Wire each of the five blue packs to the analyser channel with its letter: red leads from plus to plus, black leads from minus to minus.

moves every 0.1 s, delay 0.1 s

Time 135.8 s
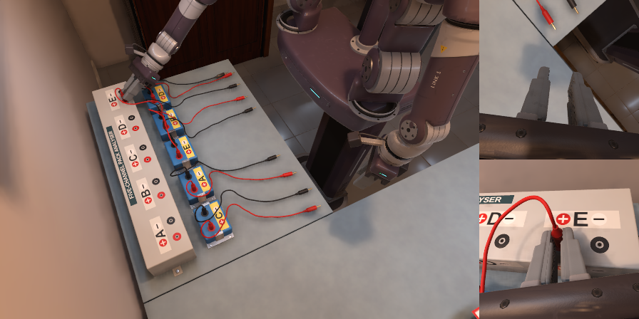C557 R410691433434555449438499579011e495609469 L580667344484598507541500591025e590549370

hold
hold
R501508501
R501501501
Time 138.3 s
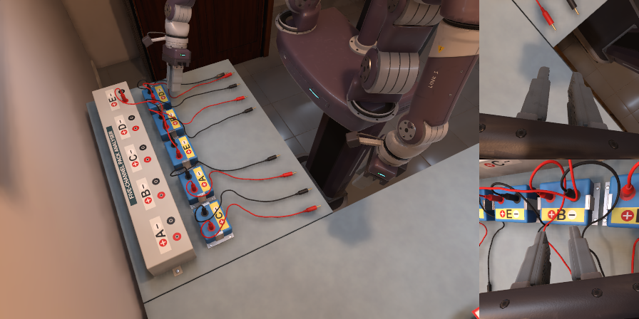C557 R455683434489586450443536574025e499576468 L579667343484599507541500591025e590549370

R553510488508499487500
R552511488509499488500
R552511488510499489500
R552511488511499490500
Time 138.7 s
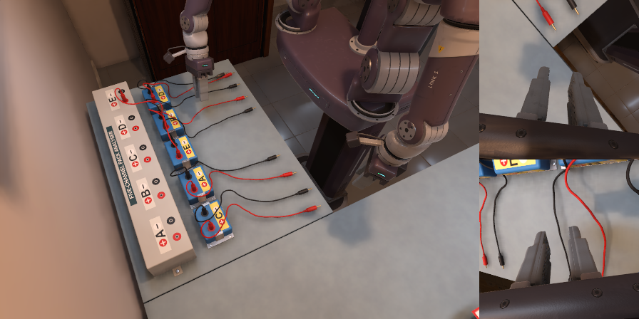C557 R478687429506592461449537578025e503572461 L579667343484599507541500591025e590549370

R551512488511499491500
R550513487511500492500
R550514488512500493500
R548514488513500495500
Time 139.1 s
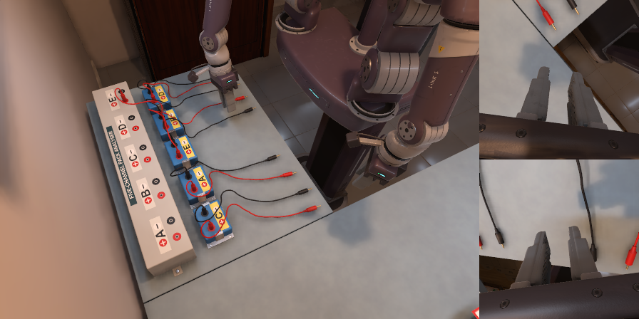C557 R500693423518596477453529583025e507571448 L579667343484599507541500591025e590549370

R545514489514500496500
R537514491513500497500
R528513493512499499500
R518511496511499500500
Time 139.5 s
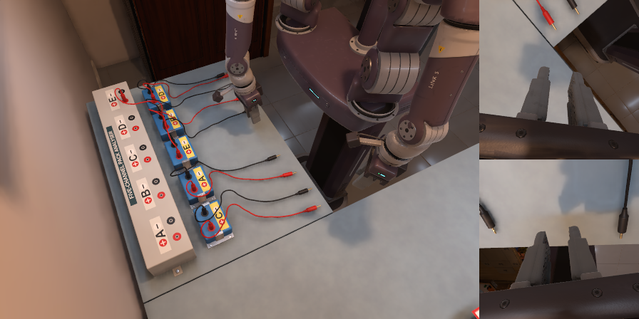C557 R519699418523597498454513588025e513575430 L579667343484599507541500591025e590549370

R511510498510500501500
R505506500506500501500
R501502501502500500500
hold
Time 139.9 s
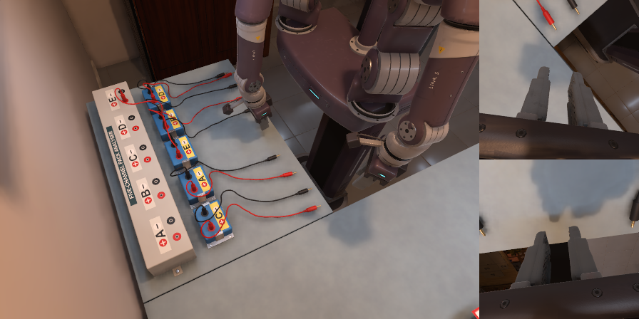C557 R524704417522597512453500588025e516579419 L579667343484598507541500591025e590549370

R500499501
B500499500
B500491500
B500476500
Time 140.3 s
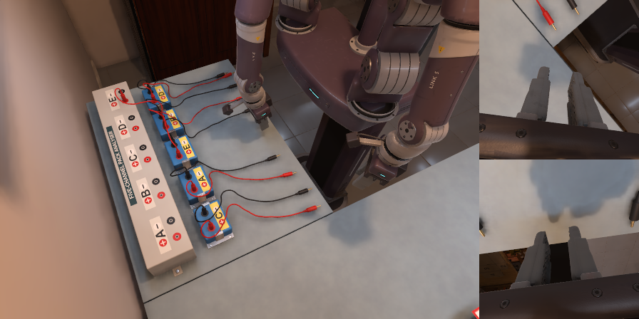C557 R524704417522597512453500588025e516579419 L579667343484598507541500591025e590549370

B500461501
B500453501
B500453501
B500460500
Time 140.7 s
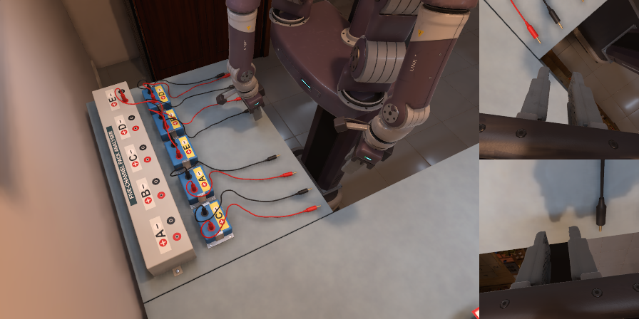C557 R518704431522597512453500588025e509579432 L573667357484598507541500591025e583548384

B500475500
B500491500
hold
hold
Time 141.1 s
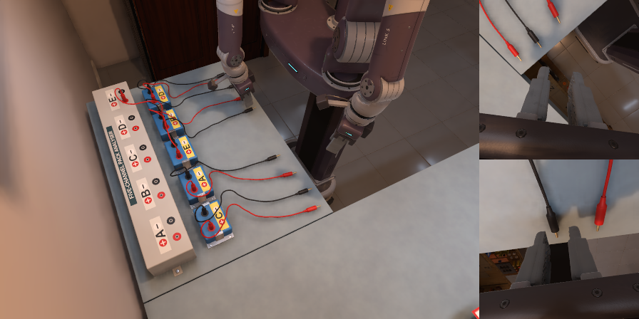C557 R512704442523597512453500588025e504579443 L567667369484599506541501591025e578549394

hold
hold
hold
hold
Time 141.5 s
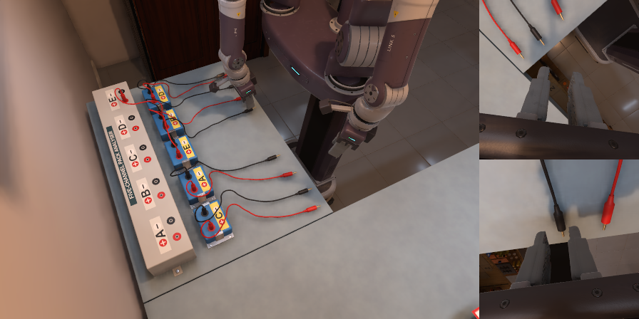C557 R513704441522597512453500588025e504579442 L568667367484598507541500591025e578549394

hold
hold
hold
R501505502503500494497
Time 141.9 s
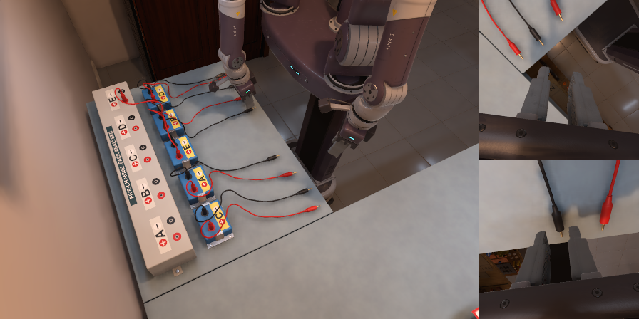C557 R513704441522597512453500588025e504579443 L568667367484598507541500591025e578549394

R502511502506500488500
R501513501506499487500
R501512501506499487500
R501510501507500487500
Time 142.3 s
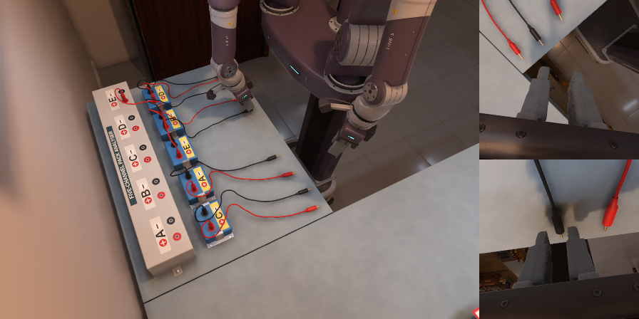C557 R514708441535591519453500588022e499586440 L568667367484598507541500591025e578549394

R501509501507500487500
R500509501503500492500
R501508501
R501505501500500500500
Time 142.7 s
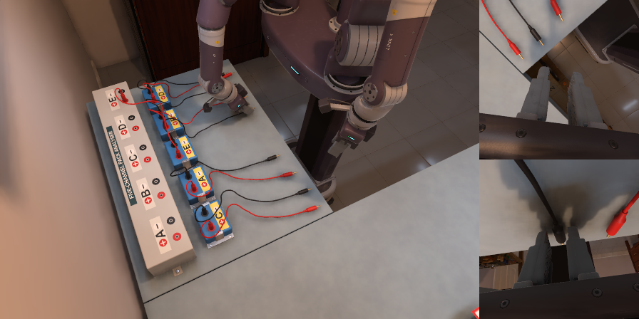C557 R514712441550582527452500588022e493597438 L568667367484598507541500591025e578549394

R501502501500500500478
hold
hold
R501503501
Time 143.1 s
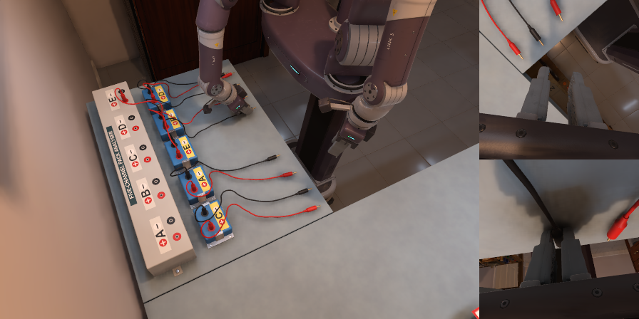C557 R514713441551582528452500588012e493598438 L568667367484598507541500591025e578549394

R501502501
R501497501
R501490501499500501500
R500480501496501504500
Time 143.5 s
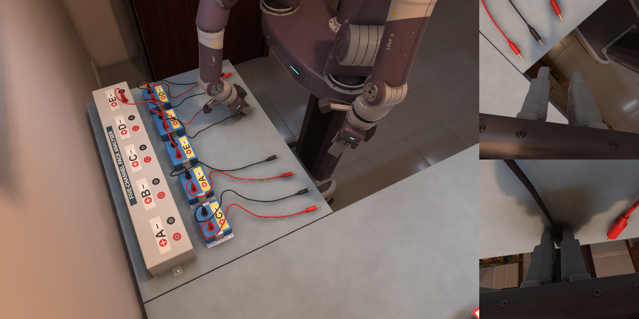C557 R514713441551582527452500588012e493598438 L568667367484598507541500591025e578549394

R497472501492503507500
R493465502489504510500
R487461503487504512500
R480459503486504514500
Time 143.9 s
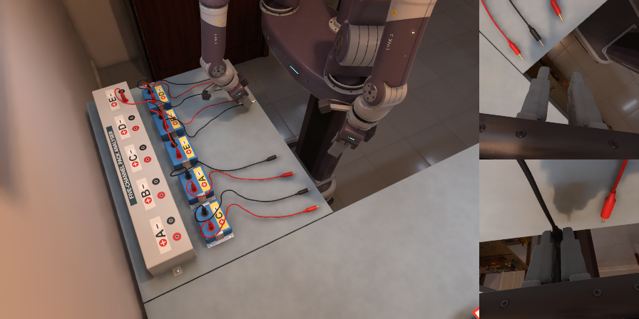C557 R512701441543589516455506589012e496582445 L568667367484598507541500591025e578549394

R472459503487505515500
R466462503488505516500
R462466503489505517500
R458470503491505517500
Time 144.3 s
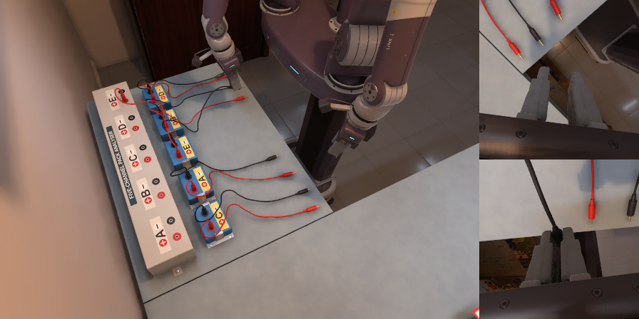C557 R500684442522597493460515590012e502561462 L568667367484598507541500591025e578549394

R455472503492505518500
R452475503492506518500
R450478503493506518500
R448482503494506519500
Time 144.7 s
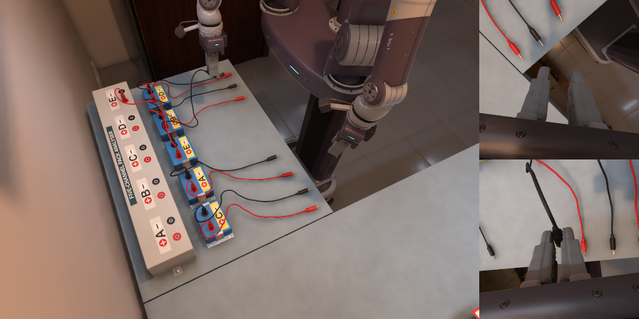C557 R481671443495598479463518591012e508553475 L568667367484598507541500591025e578549394

R446484503495507519500
R445487503497508519500
R445491503498509520500
R445495502498510522500
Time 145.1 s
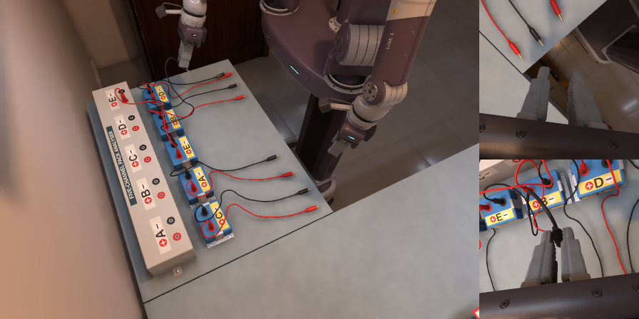C557 R457664444466590474468515593012e509554481 L568667367484598507541500591025e578549394

R447498502499511522500
R454503502501511520500
R461508501502511519500
R470512500502511517500
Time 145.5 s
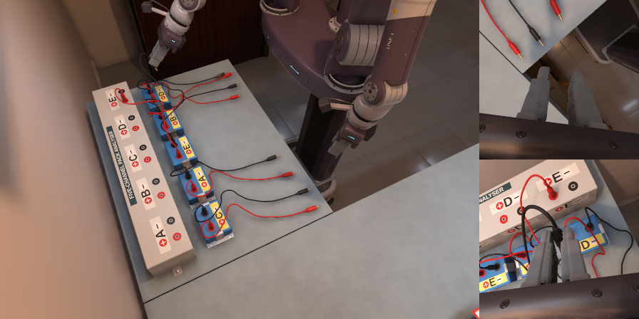C557 R435664445437575481479508598012e508566480 L568667367484598507541500591025e578549394

R478514500502510514500
R486513500502508511500
R493512500502507509500
R498507499
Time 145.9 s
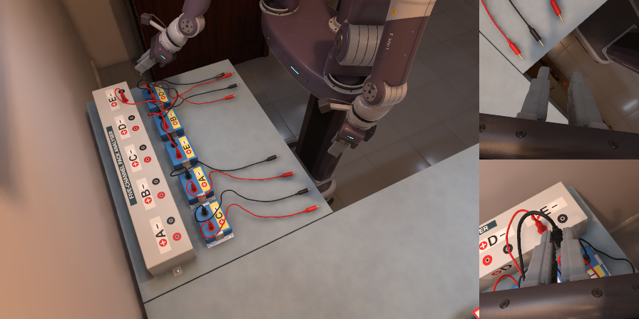C557 R424670445421561494493501600012e502577472 L568667367484598507541500591025e578549394

R500502500
hold
hold
hold
hold
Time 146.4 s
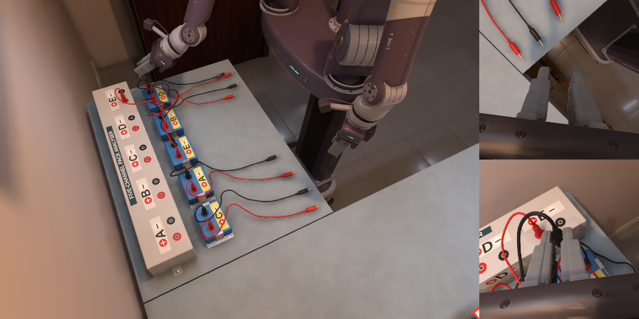C557 R424671445418557497496500600012e501580470 L568667367484598507541500591025e578549394

R500500500
R499500500
hold
R500500501
hold
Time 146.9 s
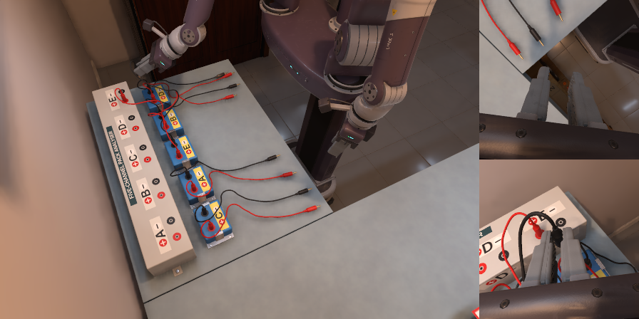C557 R423672445418558497496500600012e501580470 L568667367484598507541500591025e578549394

hold
hold
hold
R484487500
R467479499
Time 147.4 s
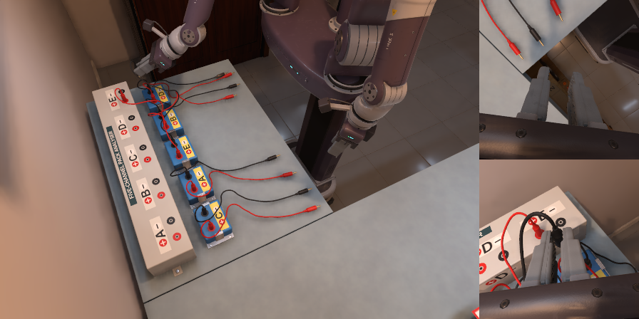C557 R423672445418558497496500600012e501580470 L568667367484598507541500591025e578549394

R461494499
R462515499
R474529500
R489534500
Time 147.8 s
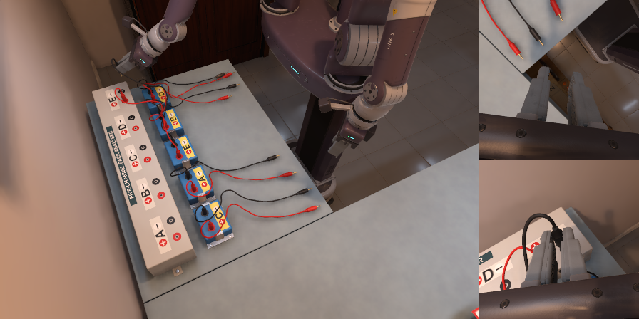C557 R408671444419558497496500600012e492584470 L568667367484598507541500591025e578549394

R498529501
R501521501
R502511501
hold
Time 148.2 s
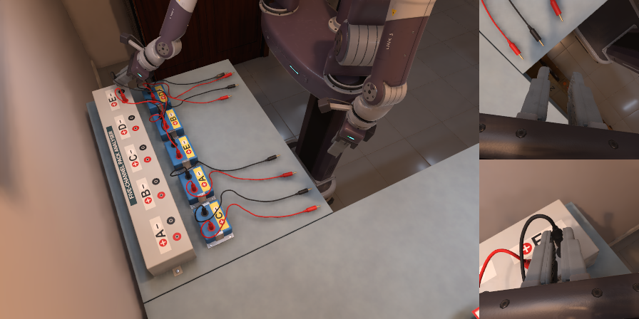C557 R404683444418558497496500600012e487595468 L568667367484598507541500591025e578549394

hold
hold
hold
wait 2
R502498501
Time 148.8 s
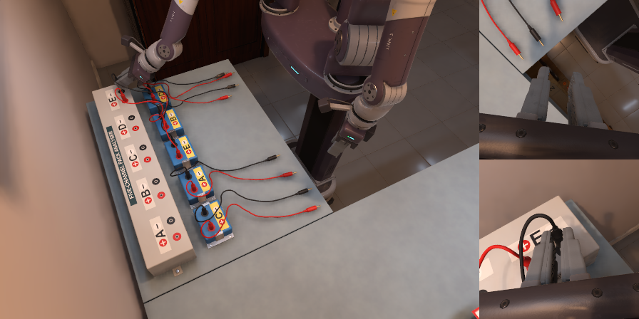C557 R404684444418558497496500600012e487595468 L568667367484599507541500591025e578549394

hold
R501499501
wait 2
R499501501
R499503501
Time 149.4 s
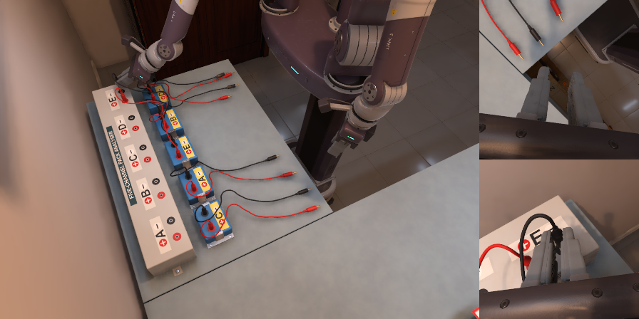C557 R405684444418558497496500600012e488595468 L568667367484599507541500591025e578549394

R500504500
R501506500
R501507501
R500507501
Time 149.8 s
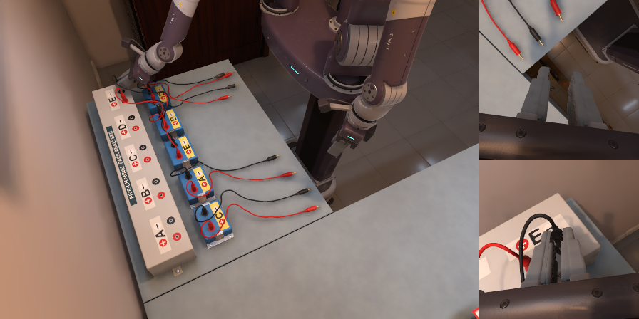C557 R404686443418558497496500600012e487597467 L568667367484599507541500591025e578549394

R500509501
R500512501
R500514501500500500500
R500517501
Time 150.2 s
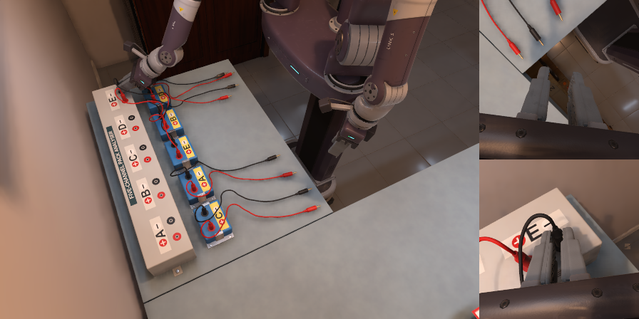C557 R404689443418557497496500600012e486600467 L568667367484598507541500591025e578549394

R500514501
hold
hold
R501507502 L491500507505494499500
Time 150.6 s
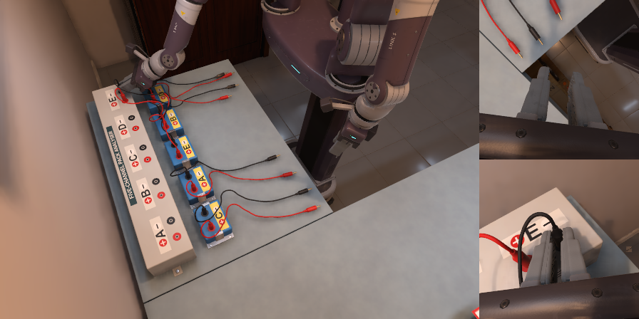C557 R404690443416555497497500600012e486602466 L568667368484598507541501591025e578549394

R502501502 L485502515509489498500
R502499501 L478505523510488496500
R502499501500500498513 L474507531510488496500
L471509536509489495500
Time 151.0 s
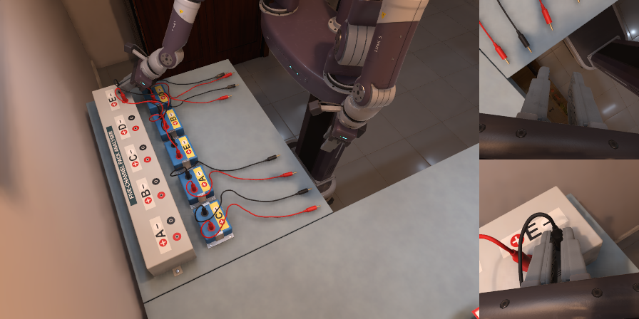C557 R404690443418557497496500600012e486600467 L562669373486598515529489595025e575549391

R502499501500500500500 L469511537507491495500
L468512538506492495500
L468511538506492495500
L468511537505492494500
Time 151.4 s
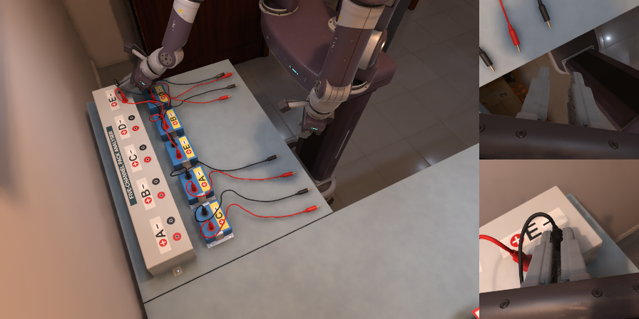C557 R404690443418557497496500600016e486600467 L547674389492597525513476596025e563552390

R502498501 L467512536504493494500
R507494501 L466513536504493494500
R514488501 L466513536503493494500
R522480501 L467512536503494494500
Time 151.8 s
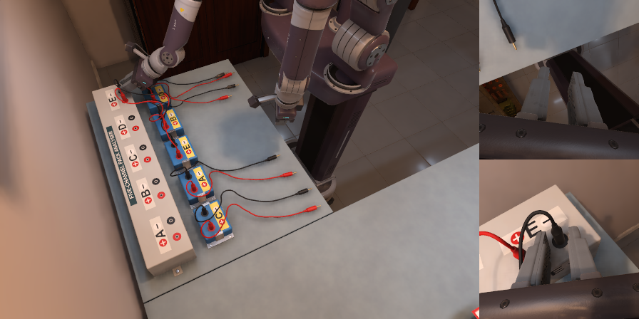C557 R406689444418557497496500600025e487599467 L533680405500595531499469595025e545557394

R527476504500500499500 L467512536502494493500
R526478516502501493500 L467513535502493493500
R523482530505501486500 L467513535501493493500
R519487542504501485500 L466514535500494492500
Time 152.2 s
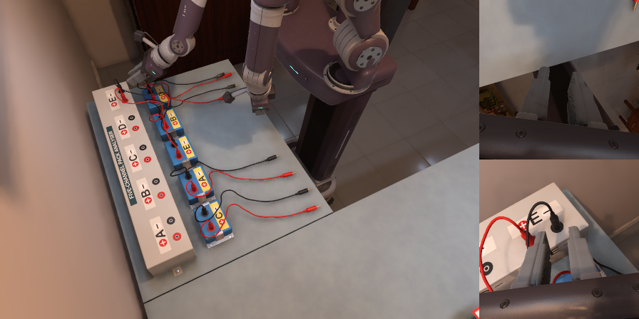C557 R416680447421561498497499600025e494587470 L518686421508594534486468594025e528565404

R517493550503501487500 L465515535500494491500
R516497553502501489500 L466515534499493491500
R516498553502501489500 L467515534497493490500
R515499554501501489500 L469516533496493489500
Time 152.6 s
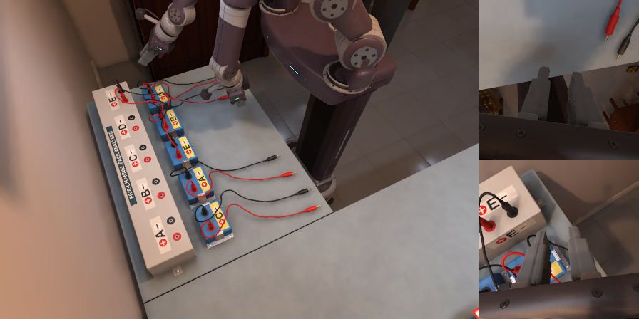C557 R423677467434575502497495600025e497575481 L503693436519592534473472592025e515575416

R514500554500500489500 L470517531495492489500
R513502553500500489500 L475515525494492490500
R513501552500501489500 L481513519493493490500
R512501543499501490500 L487511512492494491500
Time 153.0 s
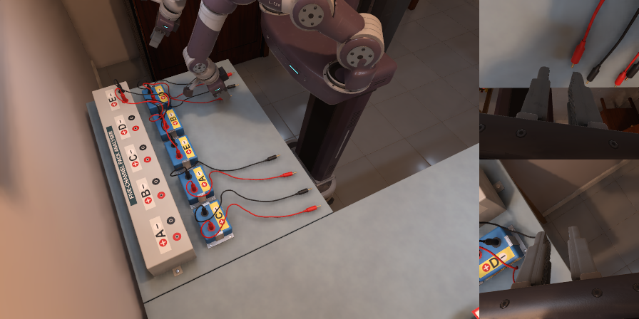C557 R429677490447585502496495600025e499571494 L491700450532590529459485590025e507589426

R509501534499500491500 L492510506492495492500
R507501525498500490500 L497506503495497496500
R505501517498501490500
R504501509499501494500 L501499499500499500500
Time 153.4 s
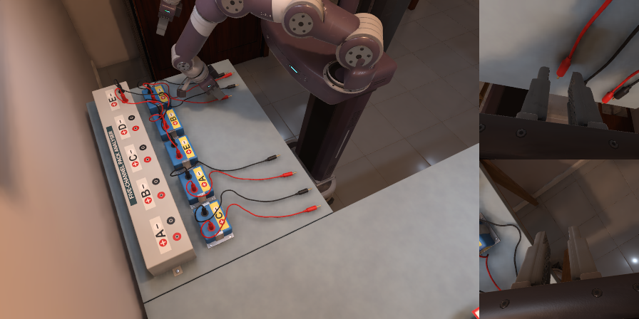C557 R432678506461592499496499600025e493566503 L486704454541588522452500588025e504599431

hold
hold
hold
R501498500500500500500
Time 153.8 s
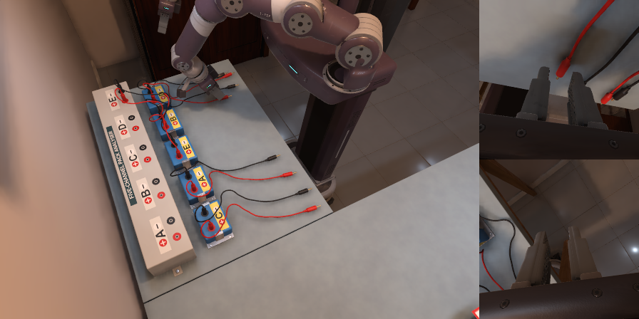C557 R433678508466594499496500600025e489564505 L486704454541588523451501587025e504599431

hold
hold
hold
hold
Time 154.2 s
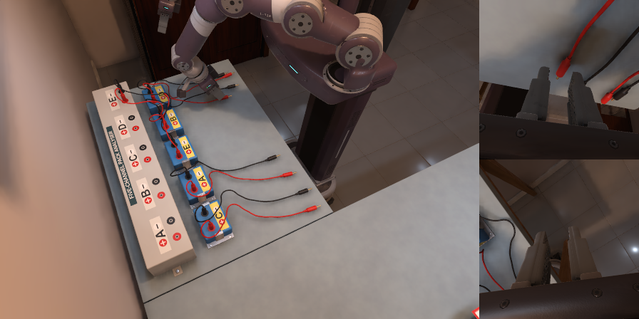C557 R433678508466594498496500600025e489564505 L486704454541588523451501587025e504599431

L507504505502504497497
L511510509503508494500
L509512508503509493500
L506512505503508493500
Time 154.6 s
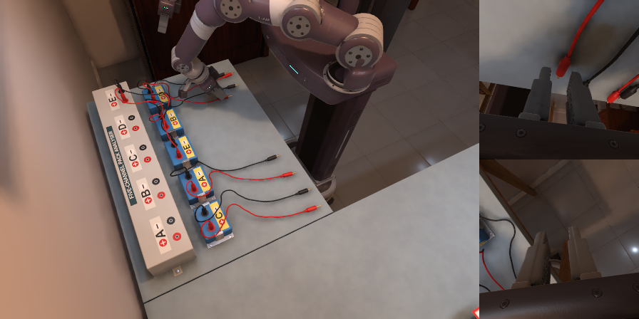C557 R433678508466594499496500600025e489564505 L489707456548585521458501591022e503603432

L503511501502505496500
L502509499
L501505499
L501502500500500501478
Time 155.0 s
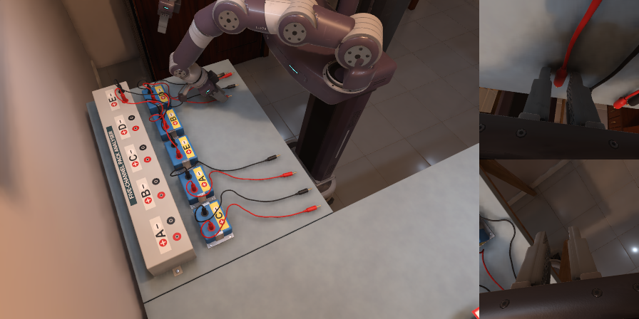C557 R433678508466594499496500600025e489564505 L490712457554582520464501593022e502612433

hold
hold
hold
hold
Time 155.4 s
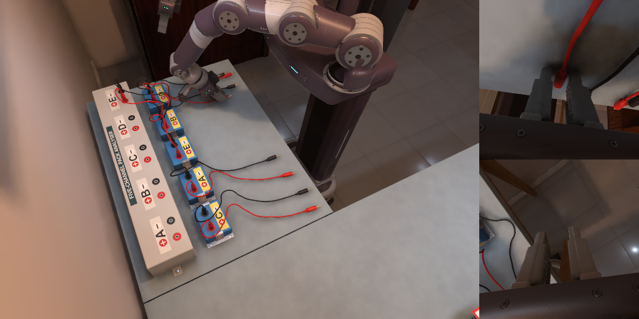C557 R433678508466594499496500600025e489564505 L490712457554582520464501593012e502612434

hold
L502499500
L502494500
L501487499501499501500
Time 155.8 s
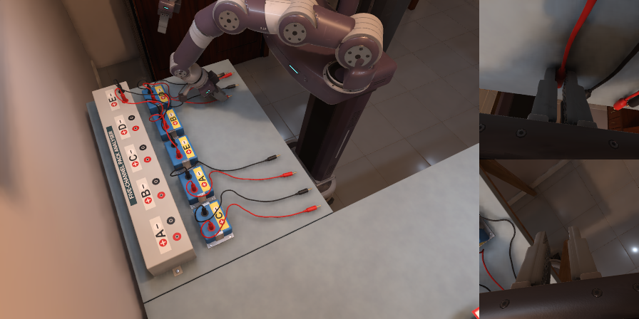C557 R433678508466594499496500600025e489564505 L490712457554582520464501593012e502612434

L501478498502498505500
L500470495503496510500
R502499499 L499463489504494515500
L498459482503493518500
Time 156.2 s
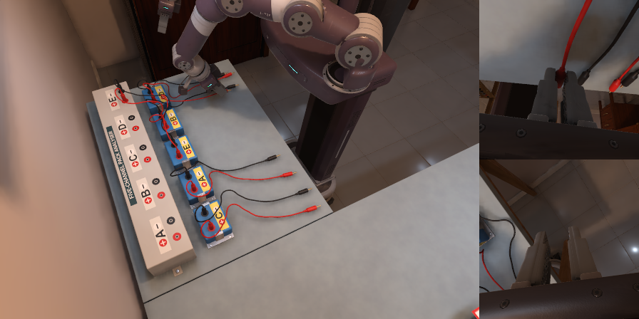C557 R433678508466594498496500600025e489564505 L489702456543587526460493591012e504599432

L496458474501493520500
L494460468500493520500
L492464463499493519500
L490467459497493518500
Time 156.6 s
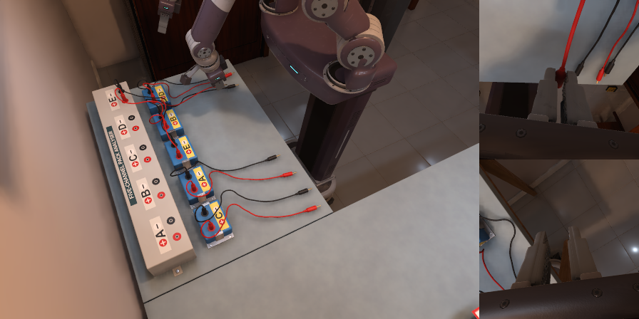C557 R433678508466594498496500600025e488564505 L487684443511595530454478586012e515573422

L489471455495492518500
L489474453494492517500
L488477451493492517500
L488480449491492516500
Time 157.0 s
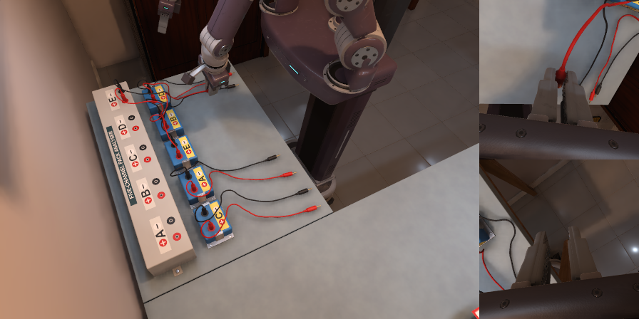C557 R433678508466594498496500600025e488564505 L482672423482596523451471582012e528559412

L487483447489492516500
L485486446488492515500
L485489444487490514500
L485492443485489514500
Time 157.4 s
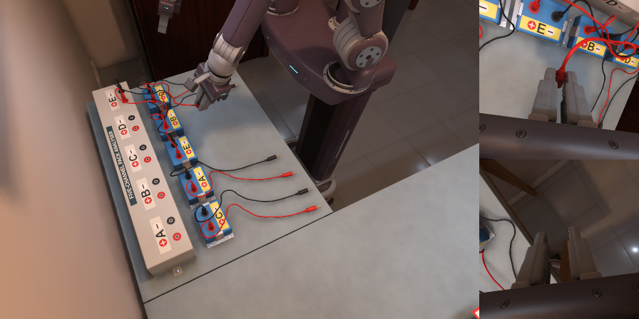C557 R433678508466594498496500600025e488564505 L475665400459591505447472580012e538555406

L485496443482489514500
L486500445480488513500
L486504451479487511500
L487507459480487509500
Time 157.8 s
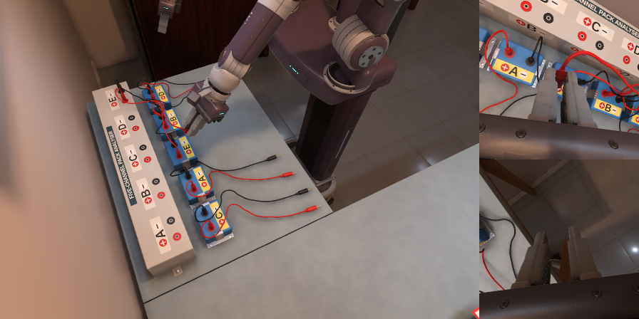C557 R433678508466594499496500600025e488564505 L469664376445579473438482576012e546566404

L489510470482489507500
L492512479483490506500
L494511486485491504500
L496510492488493503500
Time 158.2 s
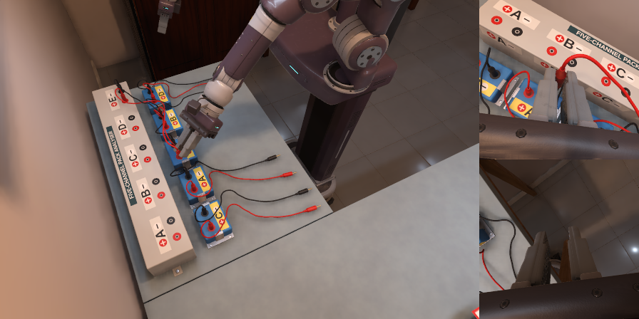C557 R433678508466594499496500600025e488564505 L465669363446563445427496568012e542579405

L499506497494496502500
L500502500
L501500500500500500500
hold
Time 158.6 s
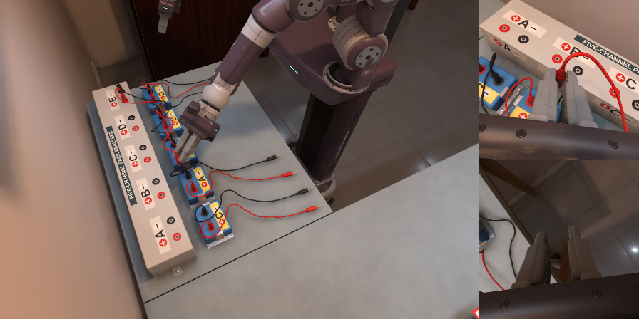C557 R433678508466594499496500600025e489564505 L464672362448558437423500564012e538585406

L499499498
L489499486
L480499473
L475502468
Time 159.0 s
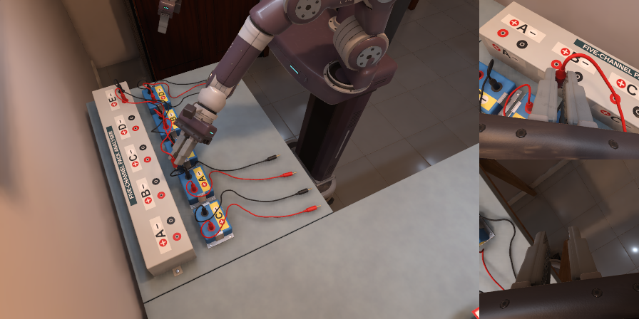C557 R433678508466594498496500600025e488564505 L461671358448558437423500564012e536586405

L475507468
L484515478
L493521489
L499520497
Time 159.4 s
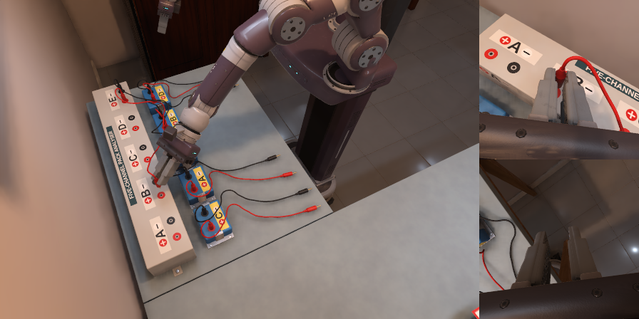C557 R432678508466594499496500600025e489564505 L452677346448558437423500564012e529592398

L501515499
L501509500
hold
hold
